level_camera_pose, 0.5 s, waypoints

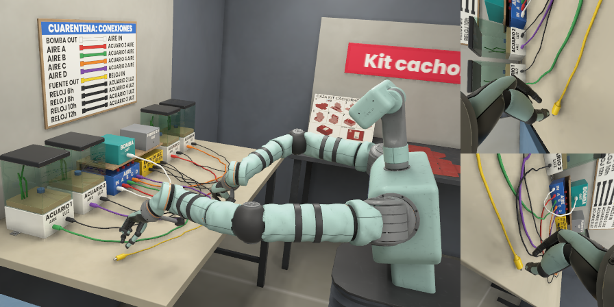R 15 631 1408, 26 85 46, -87 0 49, 8, tips 13 25 105, 13 54 105, 5 37 62. L -260 631 1085, -40 85 -35, 65 0 -76, 8, tips 13 -25 104, 13 -54 105, 5 -37 63. Base. Camera 1501, 2 30 95, 100 -7 0
R504658602526585546413500549008t500500500i500500500m500500500 L435658521460585465565500424008t500500500i500500500m500500500 B500500500

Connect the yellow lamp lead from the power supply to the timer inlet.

R503666602533573559413500549008 L436666521448573456564500423008i500500501
